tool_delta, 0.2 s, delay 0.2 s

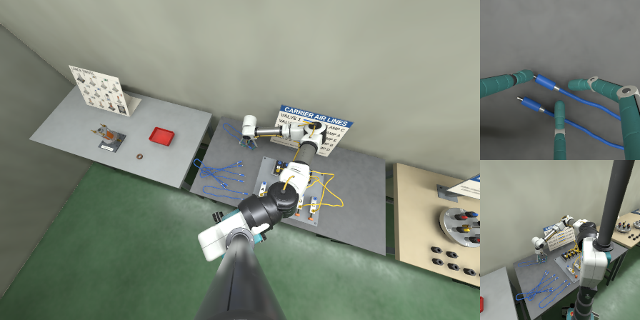R 57 1120 551, 1 100 -1, -74 1 67, 46, tips 0 -48 199, 17 10 199, -18 10 200. Base. Head -28 69. Camera 1137, 0 93 36, 100 0 0

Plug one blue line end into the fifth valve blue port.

R500502485502500499498t500503501i501500500m500500500
